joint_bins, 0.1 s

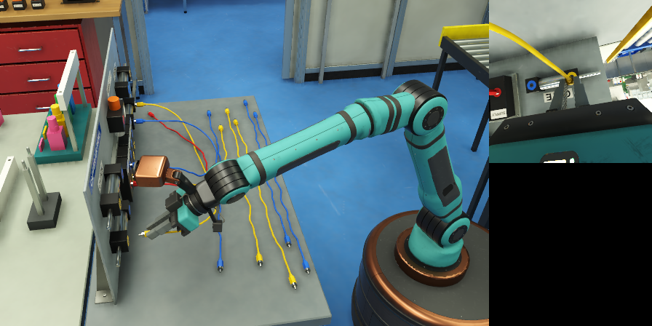R joints -33 22 78 -30 29 36, 926 491 990, 79 22 -57, -27 96 0, 14. Camera 617 1256 1803, 9 -79 -61, -99 -11 0

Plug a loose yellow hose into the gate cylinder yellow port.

128 130 126 129 128 127 0
